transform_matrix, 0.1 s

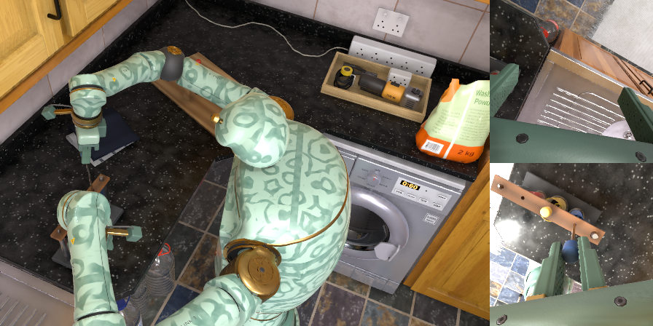R 514 -65 299, 15 8 -99, 43 -90 0, 16. L 377 239 296, 0 0 -100, 0 100 0, 110. Base. Camera 85 732 1256, 2 -67 -75, -99 -13 9
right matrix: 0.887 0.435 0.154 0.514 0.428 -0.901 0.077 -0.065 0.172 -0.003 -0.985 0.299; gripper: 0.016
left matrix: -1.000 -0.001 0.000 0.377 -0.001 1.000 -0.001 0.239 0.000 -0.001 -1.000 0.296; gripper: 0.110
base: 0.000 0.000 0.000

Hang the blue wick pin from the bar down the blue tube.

right matrix: 0.887 0.435 0.154 0.513 0.428 -0.901 0.077 -0.065 0.172 -0.003 -0.985 0.298; gripper: 0.000
